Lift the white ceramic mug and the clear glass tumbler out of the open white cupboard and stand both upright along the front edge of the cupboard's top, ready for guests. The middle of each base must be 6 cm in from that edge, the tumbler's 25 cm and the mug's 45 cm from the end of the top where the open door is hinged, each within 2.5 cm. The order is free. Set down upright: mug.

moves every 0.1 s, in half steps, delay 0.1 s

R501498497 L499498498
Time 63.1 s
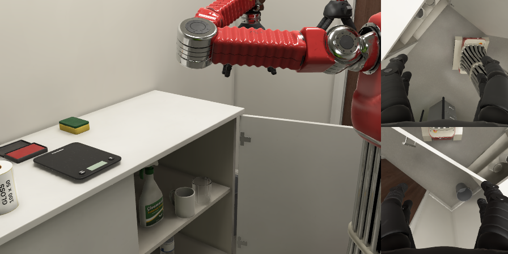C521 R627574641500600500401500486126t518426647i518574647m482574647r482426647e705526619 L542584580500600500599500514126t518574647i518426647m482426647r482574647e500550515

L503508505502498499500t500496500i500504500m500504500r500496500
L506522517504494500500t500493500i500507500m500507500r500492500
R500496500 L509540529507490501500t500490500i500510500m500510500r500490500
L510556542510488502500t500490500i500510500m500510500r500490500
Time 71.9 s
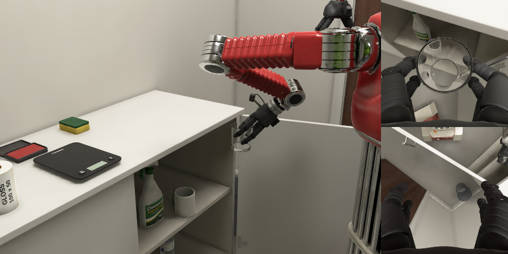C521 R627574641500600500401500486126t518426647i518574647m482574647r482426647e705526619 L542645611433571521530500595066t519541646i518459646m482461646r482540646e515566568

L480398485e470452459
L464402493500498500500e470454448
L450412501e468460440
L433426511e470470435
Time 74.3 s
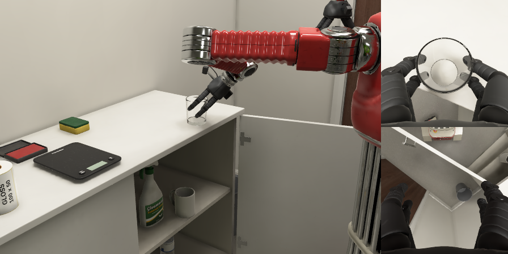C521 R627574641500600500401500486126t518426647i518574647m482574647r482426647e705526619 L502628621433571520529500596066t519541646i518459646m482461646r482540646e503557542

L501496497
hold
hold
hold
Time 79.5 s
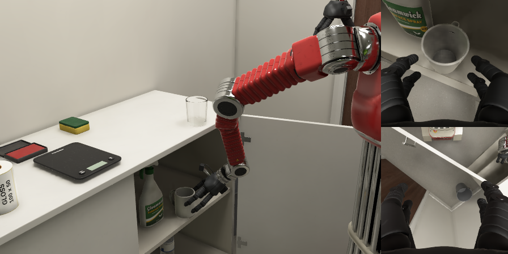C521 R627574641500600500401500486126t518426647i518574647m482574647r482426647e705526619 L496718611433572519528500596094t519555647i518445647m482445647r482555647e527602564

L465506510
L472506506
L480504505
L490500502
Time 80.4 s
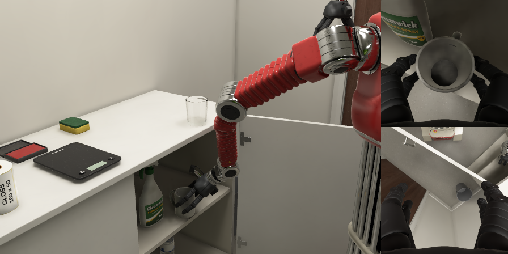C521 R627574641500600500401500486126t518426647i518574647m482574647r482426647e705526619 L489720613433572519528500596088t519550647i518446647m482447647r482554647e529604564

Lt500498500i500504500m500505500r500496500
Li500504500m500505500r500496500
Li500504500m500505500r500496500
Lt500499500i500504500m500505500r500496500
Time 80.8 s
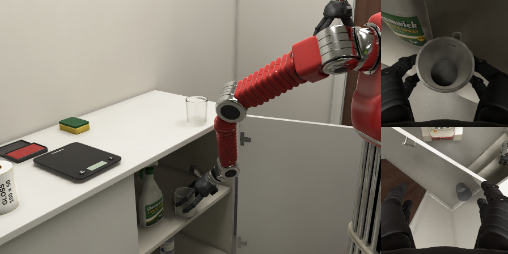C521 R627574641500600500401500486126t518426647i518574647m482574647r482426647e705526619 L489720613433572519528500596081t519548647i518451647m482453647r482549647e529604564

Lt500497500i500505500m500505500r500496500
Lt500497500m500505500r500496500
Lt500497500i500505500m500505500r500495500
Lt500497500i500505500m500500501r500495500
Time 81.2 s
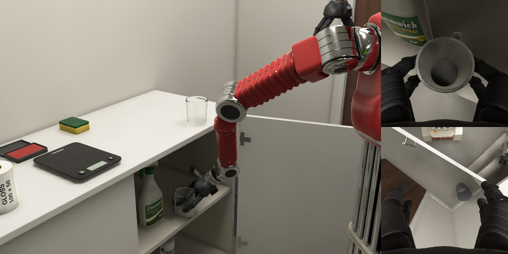C521 R627574641500600500401500486126t518426647i518574647m482574647r482426647e705526619 L489720613433572519528500596073t519545647i518457647m482457647r482544647e529604564

Lt500496500i500505500m500499500r500495500
Li500507500m500508500r500493500
Lt500485498i500523496m500525495r500477496
Lt500474495i500538490m500540489r500463490
Lt500471493i500542487m500543486r500458487
L502492499m500542488
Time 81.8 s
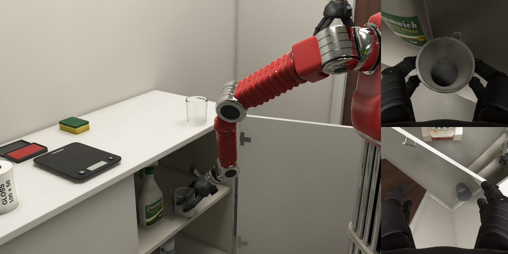C521 R627574641500600500401500486126t518426647i518574647m482574647r482426647e705526619 L489720613433572519528500596067t519543646i518460646m482459646r482542646e529604564

L506478495500498500500m500542487r500459488
L513458490t499472494
L528440479500496500500e459448492
L540426466500494500500e455440488
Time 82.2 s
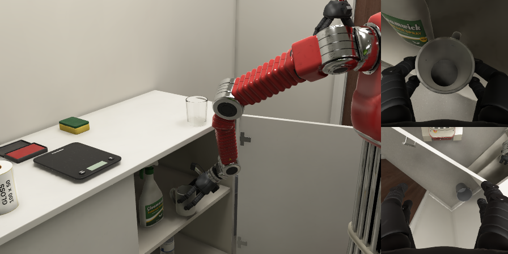C521 R627574641500600500401500486126t518426647i518574647m482574647r482426647e705526619 L492714611433572518527500596066t519542646i518460646m482459646r482541646e523597563

L549420458500492500500
L554420451500490500500
L557420447500488500500
L558422445500488500500
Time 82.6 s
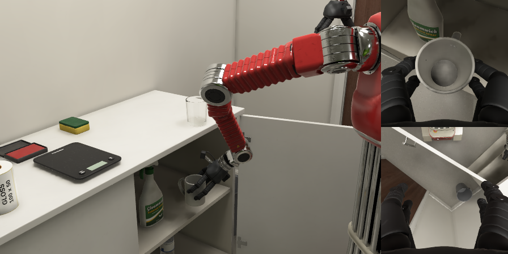C521 R627574641500600500401500486126t518426647i518574647m482574647r482426647e705526619 L503698602432572514521500598066t519542646i518460646m482459646r482541646e514585556

L558424445499488503500
L556422446499488503500e483472482
L553418447500488500500e483468482
L549412449500488500500
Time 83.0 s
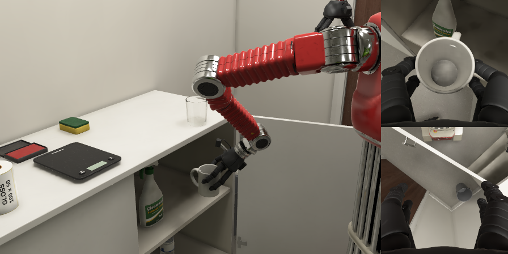C521 R627574641500600500401500486126t518426647i518574647m482574647r482426647e705526619 L515681590431572509512500599066t519542646i518460646m482459646r482541646e509578551

L541408455498490501500
L536404459498490501500
L526400466500492500500
L516394473501494502500
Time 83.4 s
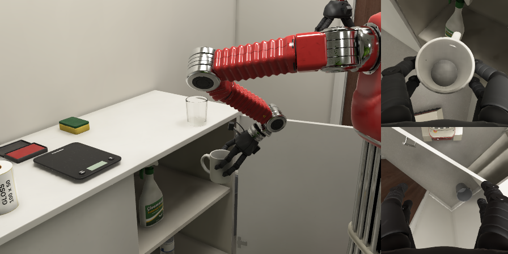C521 R627574641500600500401500486126t518426647i518574647m482574647r482426647e705526619 L524661580431572504505500600066t519542646i518460646m482459646r482541646e505571543

L502392481499496503500
L488392488498496501500
L469398494
L450404497
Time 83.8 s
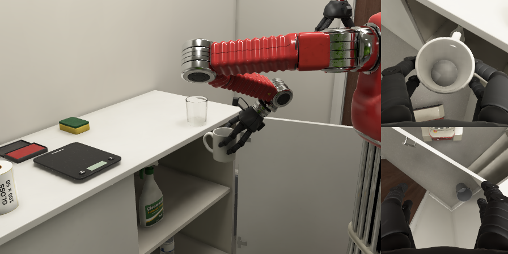C521 R627574641500600500401500486126t518426647i518574647m482574647r482426647e705526619 L523638577431572501502500600066t519542646i518460646m482459646r482541646e501563530

L434420500
L418430504501498502500
L406446506
L400462508
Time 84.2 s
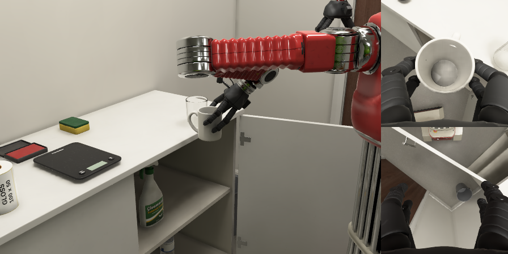C521 R627574641500600500401500486126t518426647i518574647m482574647r482426647e705526619 L507622578431572501501500600066t519542646i518460646m482459646r482541646e500559511

L400474508
L399480509e508504459
L409494509e505506473
L420508508e505504487
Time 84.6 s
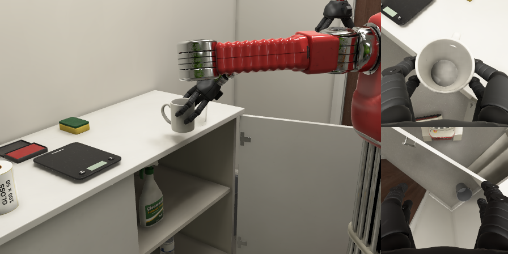C521 R627574641500600500401500486126t518426647i518574647m482574647r482426647e705527619 L485617580431572500501500600066t519542646i518460646m482459646r482541646e501559502

L443520506e501500497
L461530502e500500504
L481532502e500500509
L494524501e500502509
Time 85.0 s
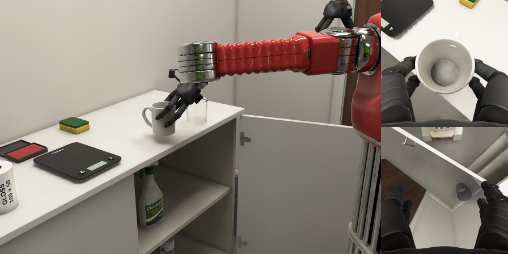C521 R627574641500600500401500486126t518426647i518574647m482574647r482426647e705526619 L473623581431572500501500600066t519542646i518460646m482459646r482541646e501559502

L500510500
hold
hold
hold
L501498497
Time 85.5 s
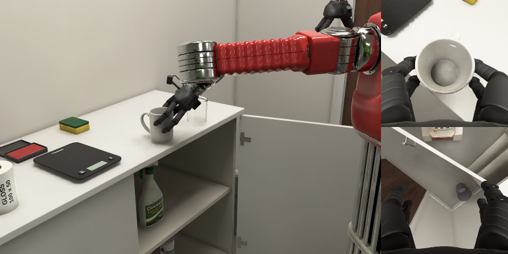C521 R627574641500600500401500486126t518426647i518574647m482574647r482426647e705526619 L472626581430572501501500600066t519542646i518460646m482459646r482541646e501559503

L501502497
L500506500
L500508500
L502506499
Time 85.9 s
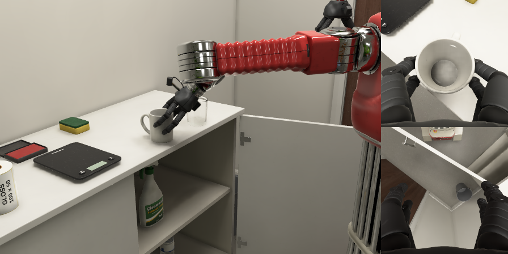C521 R627574641500600500401500486126t518426647i518574647m482574647r482426647e705526619 L472628581430572501501500600066t519542646i518460646m482459646r482541646e501559504

L502506499
L501496497
hold
L500496500
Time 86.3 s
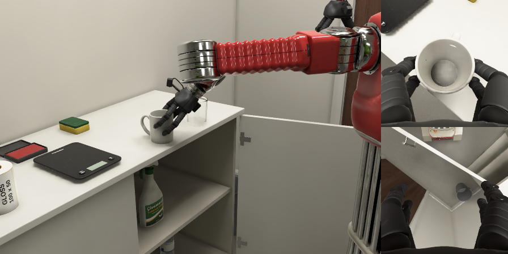C521 R627574641500600500401500486126t518426647i518574647m482574647r482426647e705526619 L472628581430572501501500600066t519542646i518460646m482459646r482541646e501559503

hold
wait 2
L501498497t500482497i500528494m500529494r500472494
Lt500496500i500507500m500507500r500493500
Lt500501500i500500501m500499500r500500501
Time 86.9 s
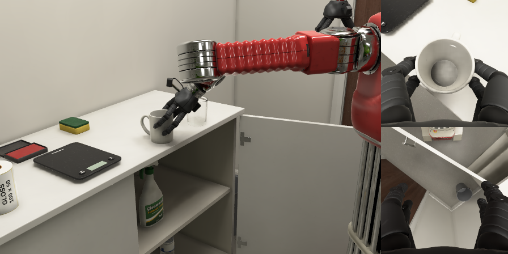C521 R627574641500600500401500486126t518426647i518574647m482574647r482426647e705526619 L472628581430572501501500600067t519542646i518459647m482459646r482541646e501559504

Li500499500r500501500
hold
Lt499500500i500500499m500499500
Lt500503500i500497500m500497500r500502500
Lt500507500i500492500m500492500r500507500
Lt500510500i500488500m500490500r500512500
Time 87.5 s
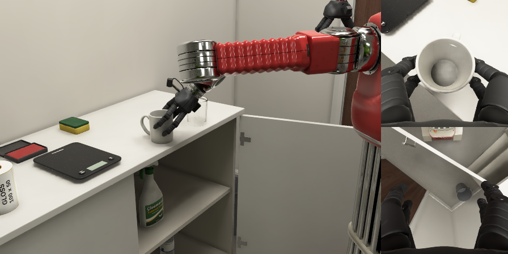C521 R627574641500600500401500486126t518426647i518574647m482574647r482426647e705526619 L472628581430572501501500600078t518548646i518454647m482453646r482546647e501559504

L502496499t500510500i500488500m500489500r500512500
L508484498m500492500
L515470500
L522454499
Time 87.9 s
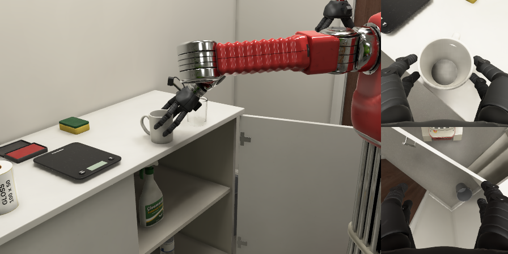C521 R627574641500600500401500486126t518426647i518574647m482574647r482426647e705526619 L474625581430572501501500600099t518558646i518443647m482443647r482558647e501559503

L528444498
L532434498
L537428499
L532436498
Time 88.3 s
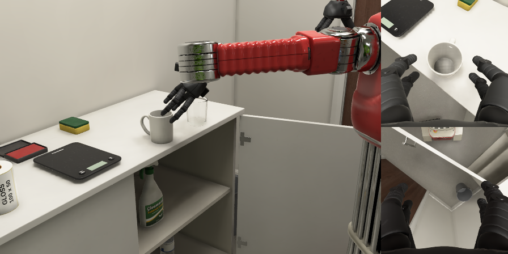C521 R627574641500600500401500486126t518426647i518574647m482574647r482426647e705526619 L481612581430572501501500600099t518558646i518443647m482442647r482558647e501559501

L526446499
L520458500
L515468500
L509480500
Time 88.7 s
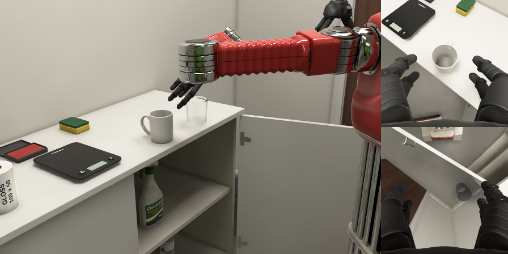C521 R627574641500600500401500486126t518426647i518574647m482574647r482426647e705526619 L486602581430572501501500600099t518558646i518443647m482442647r482558647e501558502

L502494499
hold
hold
hold
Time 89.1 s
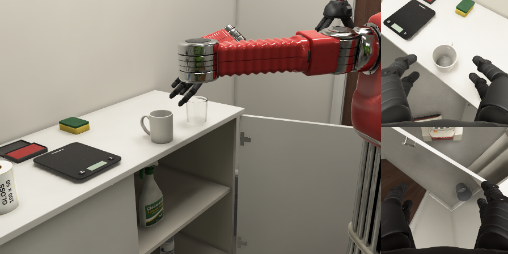C521 R627574641500600500401500486126t518426647i518574647m482574647r482426647e705526619 L486602581430572501501500600099t518558646i518443647m482442647r482558647e501558503

hold
hold
hold
hold
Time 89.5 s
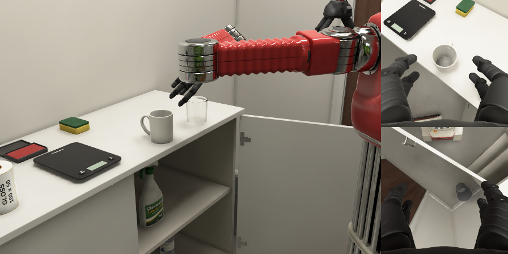C521 R627574641500600500401500486126t518426647i518574647m482574647r482426647e705526619 L486602581430572501501500600099t518558646i518443647m482442647r482558647e501558503

hold
hold
hold
hold
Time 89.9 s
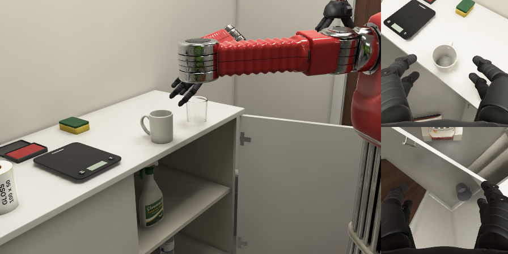C521 R627574641500600500401500486126t518426647i518574647m482574647r482426647e705526619 L486602581430572501501500600099t518558646i518443647m482442647r482558647e501558503

done
